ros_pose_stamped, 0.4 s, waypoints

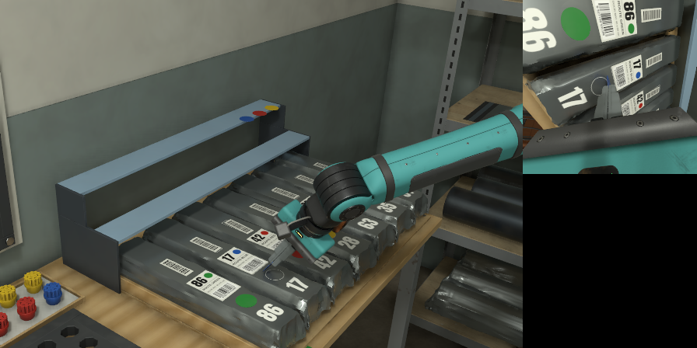R 754 309 109, 52 -16 -84, 80 -25 54, 0. Camera 509 1312 782, 25 -87 -43, -95 -30 5
pose: {position: {x: 0.7536, y: 0.3091, z: 0.1087}, orientation: {x: 0.773, y: 0.568, z: 0.169, w: 0.228}}
gripper: {position: 0.0000}

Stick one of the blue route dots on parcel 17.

pose: {position: {x: 0.7540, y: 0.3091, z: 0.1080}, orientation: {x: 0.773, y: 0.568, z: 0.169, w: 0.228}}
gripper: {position: 0.0211}
